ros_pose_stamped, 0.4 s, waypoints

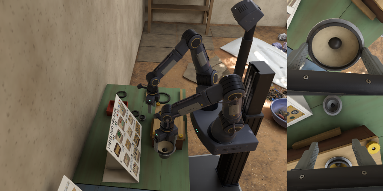R 435 -97 126, 0 0 -100, -47 -88 0, 64. L 419 247 160, 0 0 -100, -93 -36 0, 99. Base. Camera 655 1145 1209, -10 -78 -61, -99 13 1
right_pose: {position: {x: 0.4354, y: -0.0968, z: 0.1257}, orientation: {x: -0.970, y: 0.244, z: 0.000, w: 0.000}}
right_gripper: {position: 0.0637}
left_pose: {position: {x: 0.4186, y: 0.2466, z: 0.1602}, orientation: {x: -0.826, y: 0.564, z: -0.001, w: 0.001}}
left_gripper: {position: 0.0990}
base: {forward: 0.0000, left: 0.0000, turn_left: 0.000}

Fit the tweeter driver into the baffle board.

right_pose: {position: {x: 0.4898, y: -0.1250, z: 0.1005}, orientation: {x: -0.966, y: 0.258, z: 0.000, w: 0.001}}
left_pose: {position: {x: 0.3929, y: 0.1637, z: 0.1882}, orientation: {x: -0.833, y: 0.553, z: -0.001, w: 0.001}}
left_gripper: {position: 0.0890}
